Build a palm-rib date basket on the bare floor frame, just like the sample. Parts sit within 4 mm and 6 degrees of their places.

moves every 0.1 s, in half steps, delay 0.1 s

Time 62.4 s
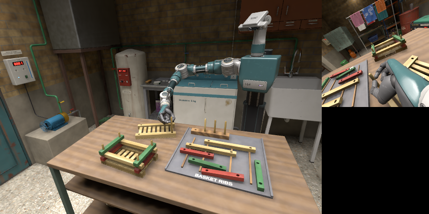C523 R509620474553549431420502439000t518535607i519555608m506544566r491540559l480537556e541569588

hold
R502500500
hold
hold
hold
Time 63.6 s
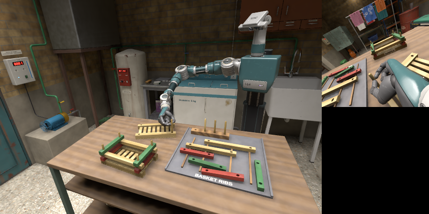C523 R509625474553549431420502439000t518535607i519555608m506544566r491540559l480537556e541572588

hold
R504498500500500500500
hold
hold
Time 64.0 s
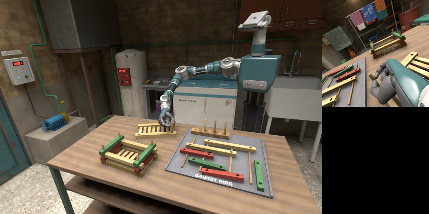C523 R509626474553549431420502439000t518535607i519555608m506544566r491540559l480537556e541573588

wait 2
Rt500503499i500498499
R502496498t501500500i500499500
Rt500499500i500501500
Rt500498500i500502500
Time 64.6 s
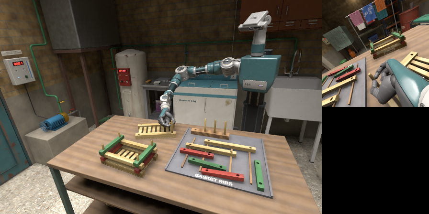C523 R509626474553549431420502439000t518535607i519555608m506544566r491540559l480537556e541573587

R504496500t499494500i499508500m500500502r500500502l500500501
R504490500t499491500i498511499m500500506
R504472500502498502500t500493501m500500506r499501504
R504454498506498504500t500497500m500500505r499501504l500501501
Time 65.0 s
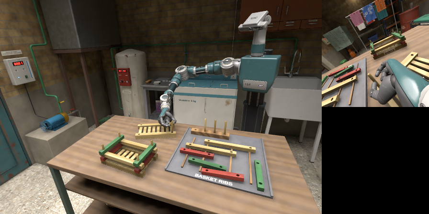C523 R509624474554549432421502439012t517527607i517565607m506543571r490540561l479537557e541571588

R510444497515494511500i500502500m500500503
R516444495523490519500r500500502l500501501
R522448495529488524500r500500502l500500501
R528456494529488526500m500500501l500500501
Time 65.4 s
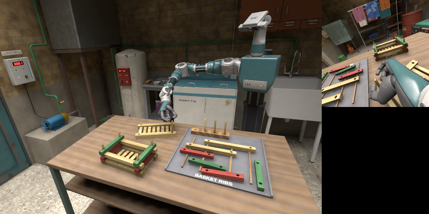C523 R511614474551564442424502435014t518527607i517567607m506543574r490540565l479538558e541564589

R532464494529488528500
R536470494529486528500l500501501
R538474494529486528500
R540480492529488528500
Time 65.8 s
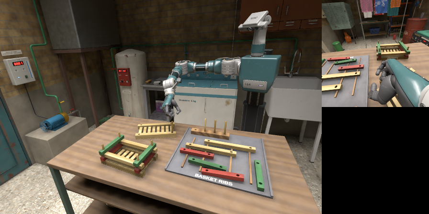C523 R517608473542582460430501429014t517527607i517567607m506543574r490541566l478539559e540561588

R540484492526488529500
R542486492526488529500
R542488492524486529500
R542490492524486531500
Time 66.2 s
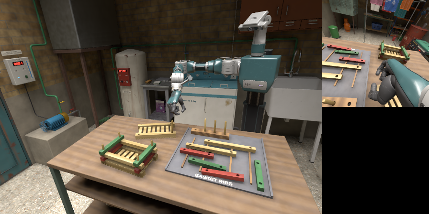C523 R524606473526594479435501424014t517527607i517567607m506543574r490541566l478539559e538559584

R542494492524488531500
R544496494524488531500
R544498494522488531500
R544498494522486531500
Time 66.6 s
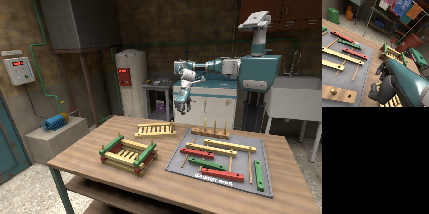C523 R532606472506600496442500419014t517527607i517567607m506543574r490541566l478539559e536558577

R544500494522486533500
R544502494520488533500
R546502493520488533500
R546502495520488533500
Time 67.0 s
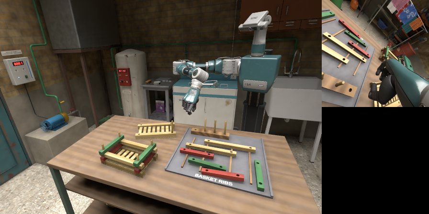C523 R539606471483598510449500414014t517527607i517567607m506543574r490541566l478539559e533557566

R548504495518486533500
R548506495518486535500
R550508497518488535500
R550508495516488535500
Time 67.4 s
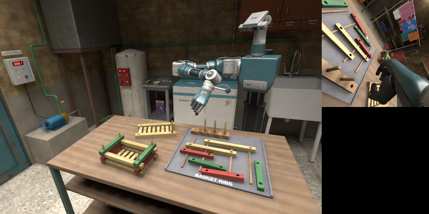C523 R547607471459589519457500410014t517527607i517567607m506543574r490541566l478539559e532557552

R552512497514488533500
R550516497514488533500
R544522500511492525500
R534526500507496516500
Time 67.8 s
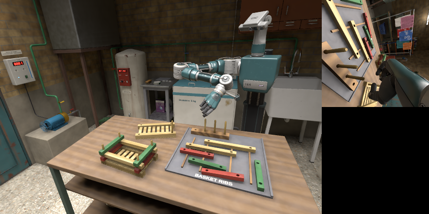C523 R556610470440577523464500407014t517527607i517567607m506543574r490541566l478539559e533559536

R518520503
hold
R502500500
R504500500500498500500
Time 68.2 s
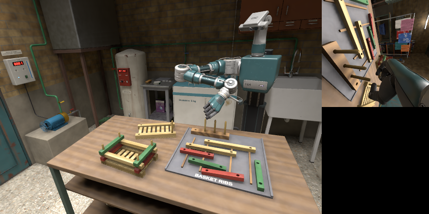C523 R557612471438575524464500407014t517527607i517567607m506543574r490541566l478539559e533561533

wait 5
R502500500
hold
hold
hold
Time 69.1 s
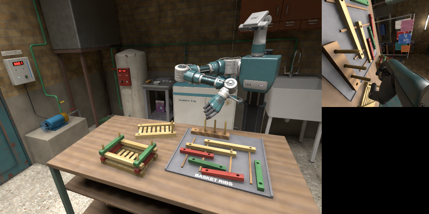C523 R557612470437575523465500406014t517527607i517567608m506543574r490541566l478539559e533561533

R498512504
R494524506e499504510
R492530506e499510512
R494524502e499510510
R498520502e502512506
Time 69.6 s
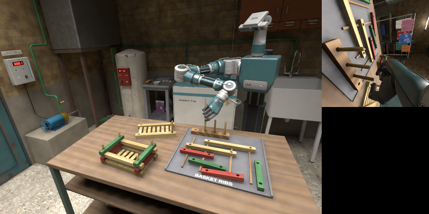C523 R556617471437574523465500406014t517527607i517567607m506543574r490541566l478539559e533562535

R498516502e502506504
hold
hold
hold
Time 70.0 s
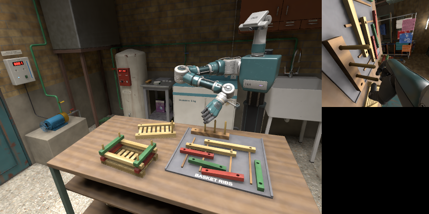C523 R555620471437574523465500406014t517527607i517567607m506543574r490541566l478539559e533563536

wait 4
R504498500t500505500i500495500
R506498500
Ri500495500
Rt500502500i501495500
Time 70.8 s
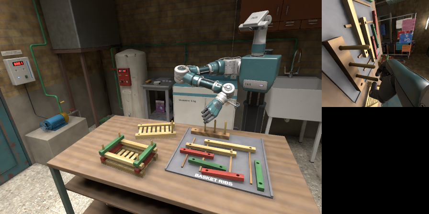C523 R555619471437575523465500406007t518531607i518563608m506543574r490541566l478539559e533563535

Ri501495500
Rt500502500i501495500
Rt500503500i500495500
Rt500503500i500495500
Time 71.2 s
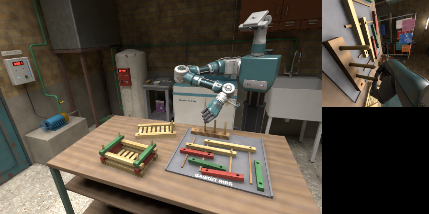C523 R555619471437575523465500406002t517533607i519557608m506543574r490541566l478539559e533563535

Rt500504500i500495500
Rt500501499i500499499m500500499
Rt500501498i500499498m500500497r500500497l501501498
R504500500
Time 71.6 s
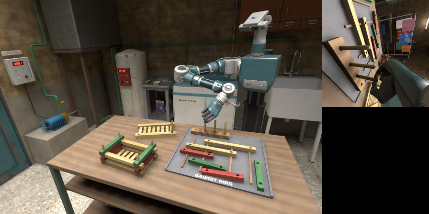C523 R555619471437575523465500406000t517534607i519556608m507543573r490541565l479539559e533563535

Rt501503499i501496499m500500497r500500497l501500497
Rm500500497r500500497l500500498
hold
Rt500503498m500500498r500501498l500501498
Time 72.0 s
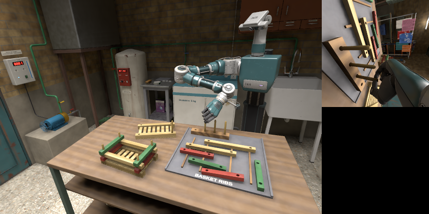C523 R555619471437575523465500406000t518534607i519555608m507543569r490541561l479540556e533563535

Rt500504498
Rl501499500
Ri500497498l501499500
hold
Rl501499500
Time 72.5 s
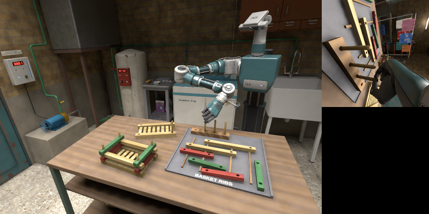C523 R555619471437575523465500406000t517534606i519555608m507543568r490541560l479539555e533563535

hold
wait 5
R502484500
R502466500
R500452502500502502500
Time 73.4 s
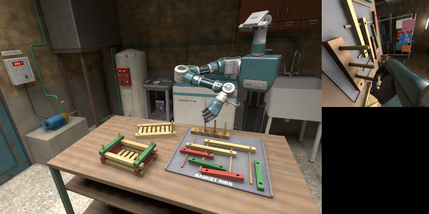C523 R555617471437575523465500406000t517534606i519555608m507543568r490541561l480539555e533562536

R494450508
R467454524500506500500
R440462543500510498500
R419476560500514498500e496480614
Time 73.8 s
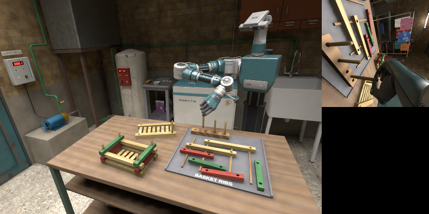C523 R549608476438575525462500408000t517534606i519555608m507543568r490541561l480539555e532557545

R412488565500516500500
R408496565500518500500
R408500565500518500500
R408502565500518500500
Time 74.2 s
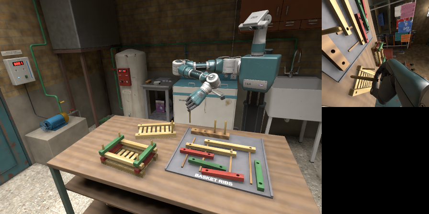C523 R531607489442575532451500413000t517534606i519555608m507543568r490541561l480539555e533556567

R410506565500518500500
R415510561498516500500
R423516556498514500500
R444524543
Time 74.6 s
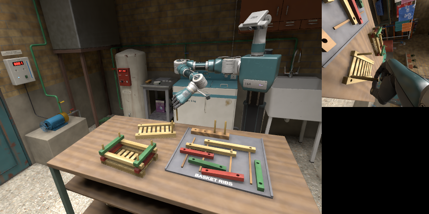C523 R513609502447576538441500419000t517534606i519555608m507543568r490541561l480539555e538558583

R464526528500504500500
R485518513
hold
R502500500
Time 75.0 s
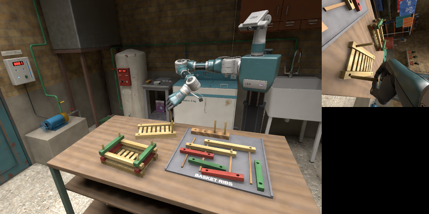C523 R508613505448576539440500420000t517534606i519555608m507543568r490541561l479539555e540559587

hold
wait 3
R504502500496500506500
R506506500493500510500
R506508502494500508500
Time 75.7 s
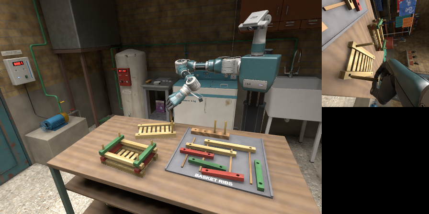C523 R508613505446575538440497420000t517534606i519555608m507543568r490541561l479539555e540559587

R506506500
R504506500
R504508498
R502508500
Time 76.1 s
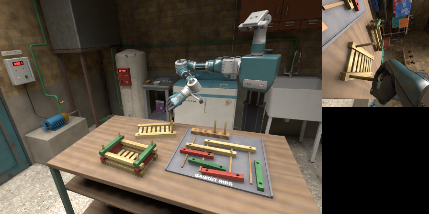C523 R508615505445575536440494420000t517534606i519555608m507543568r490541561l480539555e540560587

R502506500
hold
R504500500
hold
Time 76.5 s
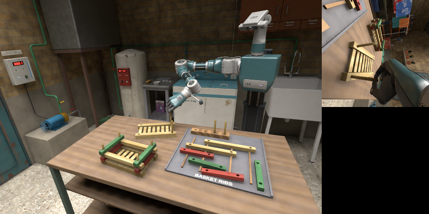C523 R508616505445575536440494420000t517534606i519555608m507543568r490541561l479539555e540560587

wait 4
R504510500
R504522500500500502500
R504526500
R502518500
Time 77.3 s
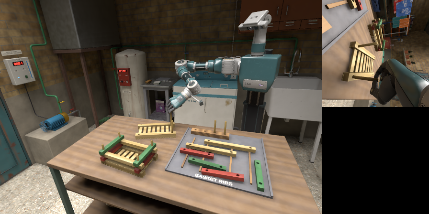C523 R508619505444575536440494420000t517534606i519555608m507543568r490541561l479539555e540561586

R502510502
hold
hold
hold
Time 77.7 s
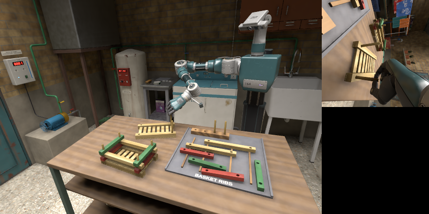C523 R508621505444575536440494420000t517535606i519555608m507543568r490541561l479539555e539561586

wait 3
Rt500502499i500498499
R502498500t501500500i500499500
Rt500499500i500501500
R502496500t500498500i500502500
Rt500497501i500503500
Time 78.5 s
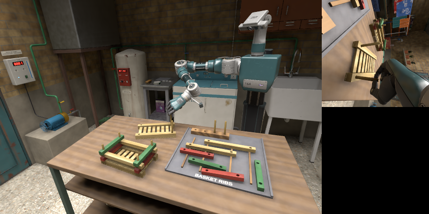C523 R508621505444575536440494420001t517534606i519556608m507543568r490541561l479539555e539561586

R504492498t500496501i500503500
R510474495t500492500i499510500m500500502r500500502l500500502
R523454487500498500500t500495499m500500504r500499503l500500503
R550452471502492500500t500498499m500500505r500498503e489486481
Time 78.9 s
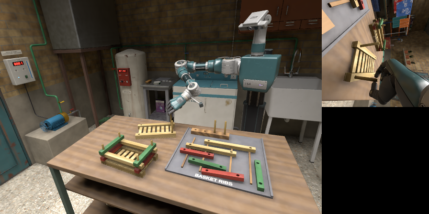C523 R509618505444575536440494420011t517527607i518563608m507543569r490541562l479539556e539560586

R577462454502486500500r500499503l500500502e482486457
R595474441502482500500e475490439
R600482437502482498500l500500501e474494426
R602488437504480498500m500500501r500500501e477496417
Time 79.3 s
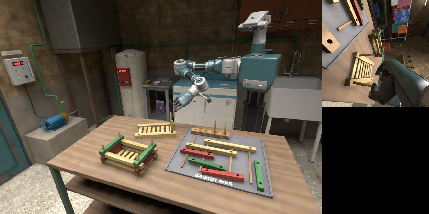C523 R524611495441574531448495415013t517527606i518567608m507543573r490540565l479538559e535558575

R601490439504478498500e479498409
R601494439502478498500e485500403
R601494439502478498500e490500395
R601494439502480498500e496500388
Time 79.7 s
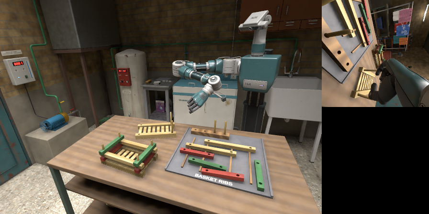C523 R543609483438574524461497408013t517527606i518567608m507543574r490540566l479538559e532558554

R599496439504480500500e502502384
R597500441502482500500e512508385
R589506445502484500500e522510389
R571516456500488498500
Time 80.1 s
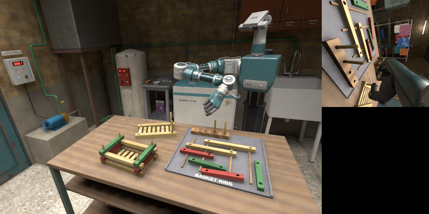C523 R562609471435574517474499403013t517527606i518567608m507543574r490540566l479538559e534559530

R548524469
R525518485500498500500
hold
hold
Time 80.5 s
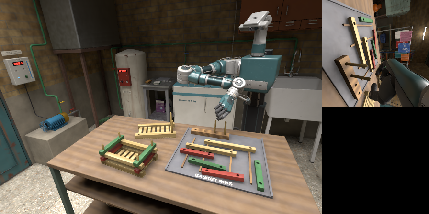C523 R570612465434574515478499403013t517527606i518567608m507543574r490540566l479538559e537562522

hold
hold
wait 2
R498512500500498500500
R492524500
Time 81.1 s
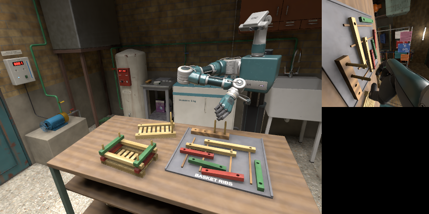C523 R570612465435574514478499402013t517527606i518567608m507543574r490540566l479538559e536562522

R490530501502498498500
R494524502
R496520502500500500500
R498516502
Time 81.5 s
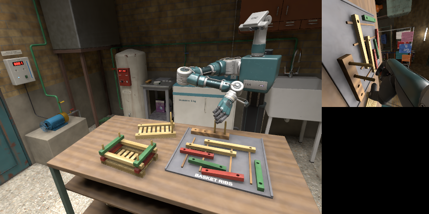C523 R568618465435575514479500402013t517527606i518567608m507543574r490540566l479538559e536565525

R500510502
hold
hold
hold
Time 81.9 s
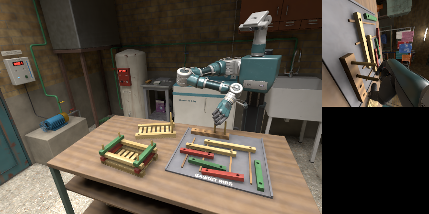C523 R567620465435575514479500402013t517527606i518567608m507543574r490540566l479538559e536565525

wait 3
R504498498t500505500i500494499
hold
Ri500495500
R504498500i500495500
Rt500501500i500495500
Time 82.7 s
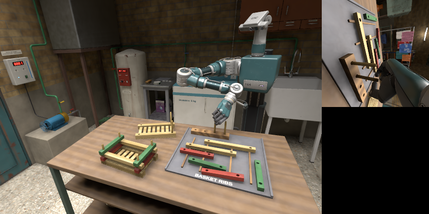C523 R568620465435575514479500402005t517532606i518560608m507543574r490540566l479538559e536565525

Rt500502500i500495500
Rt500503500i500495500
Rt500504500i500495500
Rt501500500i500499500
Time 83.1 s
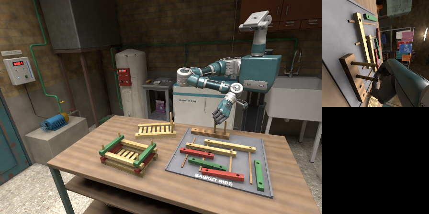C523 R568619465435575514479500402001t517534607i519555609m507543574r490540566l479538559e536565525

Rt501502498i501498498m500500498r500501499l500501499
Rm500500497r500500497l500501498
Rt500504498i501497498m500500497l501500497
Rm500500497r500500497l501500497
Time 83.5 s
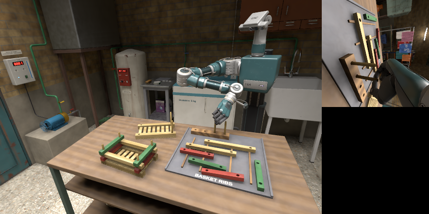C523 R568619465435575514479500402000t518535606i519555608m507543572r490540563l479539557e536565525

Rt500502500m500500497
Rm500500497r500501498l500501499
hold
hold
